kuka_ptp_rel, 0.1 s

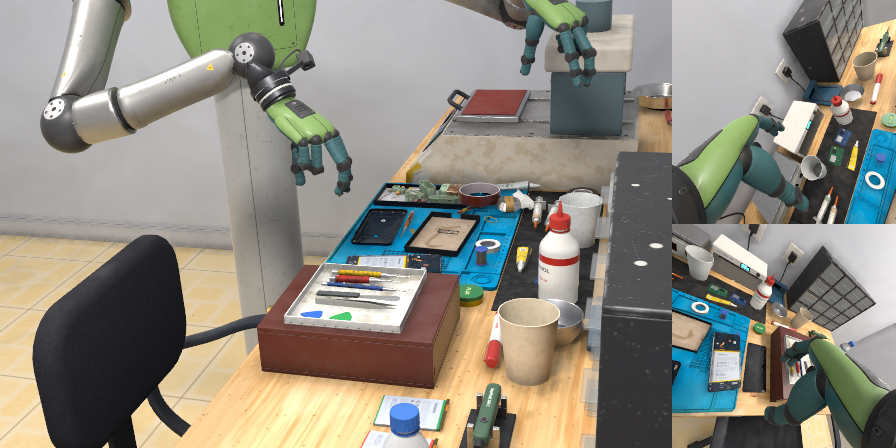R joints 48 18 -64 109 31 -77 35, 478 64 175, 3 2 -100, 77 63 3, 72, tips 15 3 124, 23 90 126, 6 91 125, -10 40 66, -21 39 60. L joints 1 65 16 124 48 -92 46, 444 458 296, 0 0 -100, -90 -44 0, 96, tips 15 12 123, 23 -106 124, 6 -106 125, -10 -40 66, -22 -39 60. Camera 1789 -110 644, -92 13 -38, 17 98 -7

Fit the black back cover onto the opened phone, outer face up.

R: PTP_REL {A1 -1.50, A2 -0.92, A3 -1.87, A4 0.18, A5 -1.38, A6 1.66, A7 -0.82}
R: GRIP(65.7)
R: SET_index({index_x -0.3, index_y 1.0, index_z 0.0})
